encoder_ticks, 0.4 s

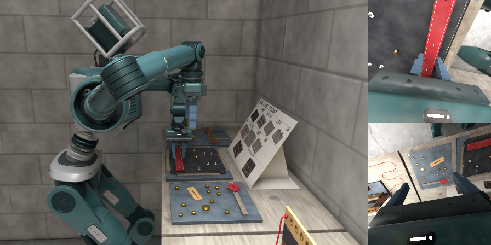R joints 140 62 -112 122 -59 97 -122, 333 -251 284, 0 0 -100, 0 100 0, 110. L joints 84 36 -104 127 76 -79 3, 316 102 24, 0 0 -100, -100 0 0, 31. Torso joints 321. Base. Camera 244 -1192 539, 7 96 -27, 100 -7 2
3640,2749,770,3439,1375,3154,661,110,3005,2461,869,3493,2908,1144,2079,31,321,0,0,2048

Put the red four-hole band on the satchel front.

3640,2748,770,3439,1375,3154,660,110,2995,2458,863,3487,2895,1150,2079,21,321,0,0,2048
